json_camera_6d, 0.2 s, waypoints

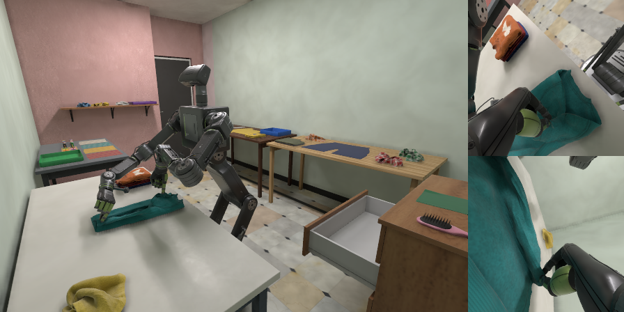R -594 284 1024, -18 90 -39, 72 -16 -68, 0, tips 15 40 123, 16 56 124, 6 45 63, -10 44 55, -22 42 51. L -367 186 1189, 15 98 -11, 60 -18 -78, 0, tips 10 -45 123, 17 -52 126, 6 -45 63, -10 -43 56, -22 -42 51. Base. Camera 1370, -2 -96 -27
{"right": {"position": [-0.594, 0.284, 1.024], "rotation": [0.676, 0.403, 0.618, 0.716, -0.158, -0.680], "gripper": 0.000, "thumb": [0.015, 0.040, 0.123], "index": [0.016, 0.056, 0.124], "middle": [0.006, 0.045, 0.063], "ring": [-0.010, 0.044, 0.055], "little": [-0.022, 0.042, 0.051]}, "left": {"position": [-0.367, 0.186, 1.189], "rotation": [0.786, -0.052, 0.616, 0.599, -0.181, -0.780], "gripper": 0.000, "thumb": [0.010, -0.045, 0.123], "index": [0.017, -0.052, 0.126], "middle": [0.006, -0.045, 0.063], "ring": [-0.010, -0.043, 0.056], "little": [-0.022, -0.042, 0.051]}, "base": [0.000, 0.000, 0.000]}

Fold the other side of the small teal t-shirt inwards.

{"right": {"position": [-0.599, 0.290, 1.033], "rotation": [0.674, 0.410, 0.615, 0.722, -0.189, -0.666], "gripper": 0.000, "thumb": [0.017, 0.055, 0.118], "index": [0.019, 0.040, 0.118], "middle": [0.006, 0.045, 0.063], "ring": [-0.011, 0.043, 0.056], "little": [-0.021, 0.042, 0.051]}, "left": {"position": [-0.382, 0.198, 1.214], "rotation": [0.774, -0.045, 0.632, 0.605, -0.241, -0.759], "gripper": 0.000, "thumb": [0.020, -0.080, 0.102], "index": [0.025, -0.014, 0.101], "middle": [0.006, -0.045, 0.063], "ring": [-0.010, -0.043, 0.056], "little": [-0.021, -0.041, 0.052]}, "base": [0.000, 0.000, 0.000]}
